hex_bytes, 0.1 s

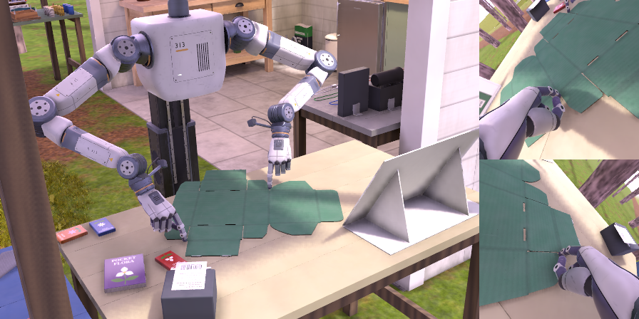R -262 869 1469, -5 100 4, 78 6 -63, 0, tips 33 78 95, 28 112 121, 5 40 64, -10 37 59, -22 37 55. L 82 865 1810, 1 100 9, 15 -9 98, 0, tips 33 -78 94, 30 -108 122, 6 -40 64, -10 -37 59, -22 -37 54. Base. Camera 880, -2 40 92, 100 5 0

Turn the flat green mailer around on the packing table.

824739811800800800FFF8008008008008008008008008008008008008008008007C27D57F8800800800FFF800800800800800800800800800800800800800800800800800800
